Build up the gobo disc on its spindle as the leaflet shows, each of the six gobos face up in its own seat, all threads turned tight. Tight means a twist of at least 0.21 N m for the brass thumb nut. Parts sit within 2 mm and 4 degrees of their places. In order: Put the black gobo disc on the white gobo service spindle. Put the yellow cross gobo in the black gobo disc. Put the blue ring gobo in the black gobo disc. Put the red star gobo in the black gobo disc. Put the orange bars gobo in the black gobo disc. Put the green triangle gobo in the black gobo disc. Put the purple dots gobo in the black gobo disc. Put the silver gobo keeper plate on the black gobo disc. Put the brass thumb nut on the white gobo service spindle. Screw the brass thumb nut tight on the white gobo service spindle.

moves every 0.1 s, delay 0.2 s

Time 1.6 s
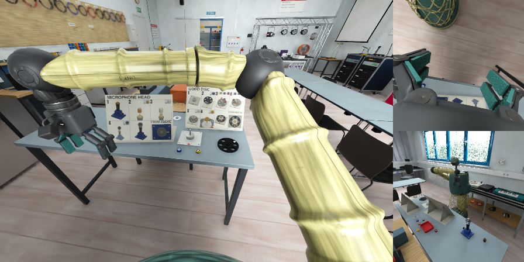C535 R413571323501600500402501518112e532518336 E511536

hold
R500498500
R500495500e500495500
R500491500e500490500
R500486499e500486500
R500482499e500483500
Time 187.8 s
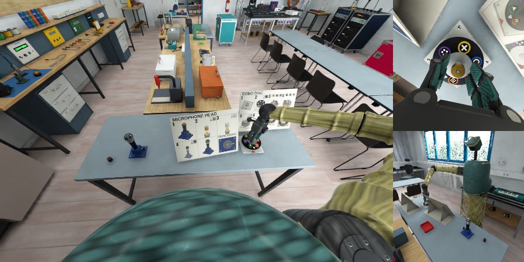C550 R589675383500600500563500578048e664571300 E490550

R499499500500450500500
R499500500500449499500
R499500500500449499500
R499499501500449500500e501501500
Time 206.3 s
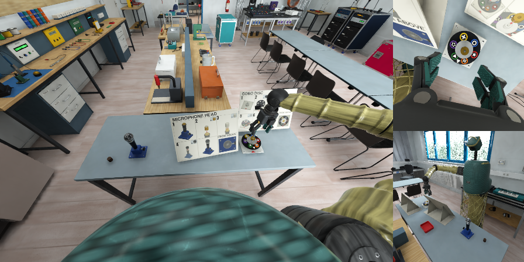C550 R587648376500600500598500522080e669569290 E490550

hold
hold
hold
hold
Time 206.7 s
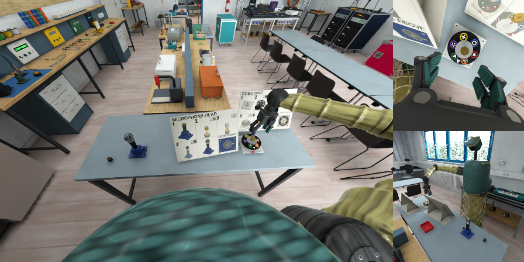C550 R587648376500600500598500522080e669569290 E490550

done
